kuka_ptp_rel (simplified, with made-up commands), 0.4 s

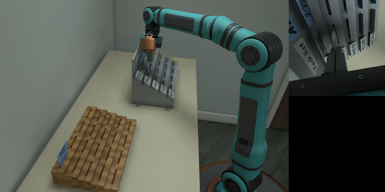R joints 45 6 91 6 87 -132, 533 -437 222, 2 13 -99, -100 7 -2, 0. Base. Camera 473 739 812, 5 -82 -58, -99 -9 4

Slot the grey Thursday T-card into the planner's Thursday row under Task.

PTP_REL {A1 0.01, A2 0.21, A3 2.44, A4 0.02, A5 -2.63, A6 -0.30}
GRIP(0.5)
